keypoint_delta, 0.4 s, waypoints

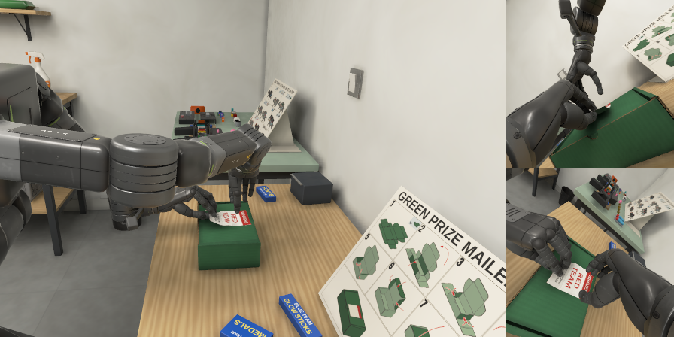R -27 421 858, -1 100 0, -15 0 99, 40, tips 15 19 124, 21 74 125, 4 74 125, -13 75 122, -28 77 109. L -91 449 848, 81 57 13, -57 82 -8, 0, tips 16 -40 124, 22 -50 125, 4 -52 125, -12 -45 120, -27 -49 109. Base. Camera 1325, 1 35 94, 100 -4 0

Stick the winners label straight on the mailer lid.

R500500500501500496499500505t500500500i500500500m500500499r500500500 L499502510501498491501498491t500484494i497512495m501506497r501504498 B500500500
